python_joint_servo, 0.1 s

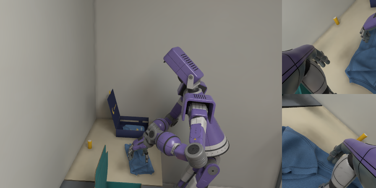R joints 37 21 -61 112 -2 -79 52, 388 13 33, 2 0 -100, 97 23 2, 62, tips 15 9 124, 21 86 125, 4 86 125, -13 87 122. L joints 19 72 -25 137 38 -59 42, 361 230 143, -1 0 -100, -96 29 1, 84, tips 15 3 124, 21 -96 125, 4 -96 125, -12 -96 122. Torso joints 495. Base. Camera 263 1524 1008, 7 -94 -32, -99 -9 4
right.servo_j([0.650, 0.369, -1.065, 1.960, -0.030, -1.373, 0.915])
right.gripper.move(0.062)
right.move_thumb(0.015, 0.009, 0.124)
right.move_index(0.021, 0.086, 0.125)
right.move_middle(0.004, 0.086, 0.125)
right.move_ring(-0.013, 0.087, 0.122)
left.servo_j([0.338, 1.261, -0.442, 2.396, 0.662, -1.034, 0.732])
left.gripper.move(0.084)
left.move_thumb(0.015, 0.003, 0.124)
left.move_index(0.021, -0.096, 0.125)
left.move_middle(0.004, -0.096, 0.125)
left.move_ring(-0.012, -0.096, 0.122)
torso.move(0.495)
base.move(0.000, 0.000, 0.000)

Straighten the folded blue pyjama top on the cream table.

right.servo_j([0.635, 0.360, -1.067, 1.924, -0.054, -1.348, 0.932])
right.gripper.move(0.063)
right.move_thumb(0.014, 0.008, 0.124)
left.move_thumb(0.015, 0.002, 0.124)
